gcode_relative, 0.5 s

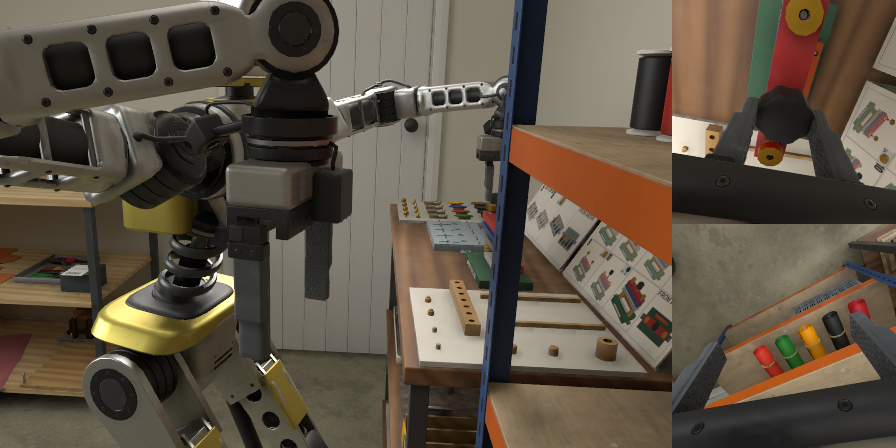R 291 -391 221, 0 0 -100, 0 100 0, 110. L 402 443 170, 1 0 -100, 97 25 1, 44. Base. Camera 464 -788 399, -31 92 -24, 94 33 2

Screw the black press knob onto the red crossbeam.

T2 G91 G1 X-0.4 Y0.9 Z-1.9 A0.1 B0.1 C-64.1 S34.0
